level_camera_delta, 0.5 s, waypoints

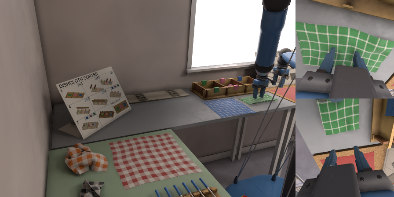R 935 533 1569, -1 100 1, -35 -1 94, 48. L 786 603 1520, 0 100 0, 94 0 34, 50. Base. Camera 629, 0 38 93, 100 0 0

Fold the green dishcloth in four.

R500500500 L500510500500500500500 B500500500
